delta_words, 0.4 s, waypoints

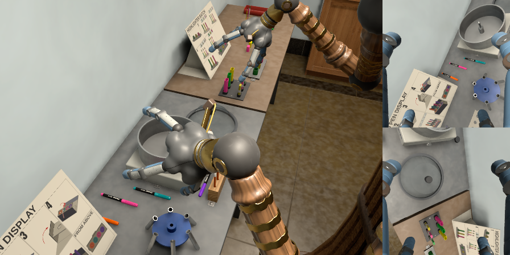R 184 669 1209, -51 85 16, -17 -28 95, 195, tips 0 -110 179, 109 0 179, 0 109 179, -109 0 179. L -47 600 608, -47 61 64, 78 -5 63, 195, tips 0 110 179, 110 0 179, 0 -110 179, -110 0 179. Base. Camera 1829, 1 65 76, 100 -2 0

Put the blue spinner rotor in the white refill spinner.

R left 30 down 42 away 16 tipaway 18 ccw 21 tipright 2 L right 0 tipaway 0 B500500500
